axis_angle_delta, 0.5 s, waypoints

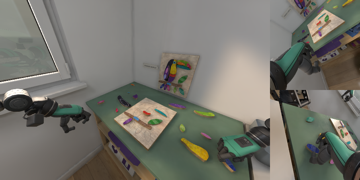R 379 -396 819, 0 0 -100, -5 100 0, 21, tips 17 22 107, 17 72 108, 7 44 74, -10 40 66, -21 39 59. L 437 270 945, -1 0 -100, -77 64 1, 17, tips 17 -25 106, 17 -69 108, 6 -43 74, -10 -40 66, -21 -39 60. Base. Camera 167 4 1288, 88 4 -48, 4 -100 -1

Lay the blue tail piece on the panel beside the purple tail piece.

right position: 0.0 0.0 -1.8; gripper: 2.1; thumb: 0.0 0.1 0.0; index: 0.0 0.0 0.0; middle: 0.0 0.0 0.0; little: 0.0 0.0 0.0
left position: 0.0 0.0 0.0; gripper: 1.7; thumb: 0.0 0.0 0.0; index: 0.0 -0.1 0.1; middle: 0.0 0.0 0.0; little: -0.1 0.0 -0.1
base: 0.0 0.0 0.0
